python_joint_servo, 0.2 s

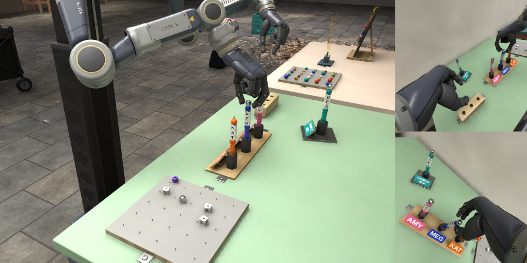R joints 17 37 -65 89 7 -79 48, 520 -19 147, 0 -1 -100, 100 7 0, 21, tips 15 29 124, 23 65 125, 6 65 125, -10 40 66, -22 39 60. L joints 68 24 -35 95 62 -92 -30, 451 302 205, 1 -41 -91, -93 33 -15, 18, tips 15 -23 124, 15 -71 126, 6 -43 74, -10 -40 66, -21 -39 59. Torso joints 703. Base. Camera 824 -792 487, -45 76 -47, 86 51 0
right.servo_j([0.291, 0.644, -1.139, 1.560, 0.116, -1.380, 0.832])
right.gripper.move(0.021)
right.move_thumb(0.015, 0.029, 0.124)
right.move_index(0.023, 0.065, 0.125)
right.move_middle(0.006, 0.065, 0.125)
right.move_ring(-0.010, 0.040, 0.066)
right.move_little(-0.022, 0.039, 0.060)
left.servo_j([1.179, 0.420, -0.614, 1.654, 1.082, -1.604, -0.529])
left.gripper.move(0.018)
left.move_thumb(0.015, -0.023, 0.124)
left.move_index(0.015, -0.071, 0.126)
left.move_middle(0.006, -0.043, 0.074)
left.move_ring(-0.010, -0.040, 0.066)
left.move_little(-0.021, -0.039, 0.059)
torso.move(0.703)
base.move(0.000, 0.000, 0.000)

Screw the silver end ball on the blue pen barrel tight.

right.servo_j([0.423, 0.671, -1.197, 1.568, 0.348, -1.218, 0.470])
right.move_index(0.024, 0.065, 0.126)
right.move_middle(0.005, 0.065, 0.125)
right.move_little(-0.021, 0.039, 0.060)
left.servo_j([1.179, 0.419, -0.614, 1.652, 1.081, -1.602, -0.532])
left.move_index(0.015, -0.070, 0.125)
left.move_little(-0.021, -0.039, 0.060)
torso.move(0.704)
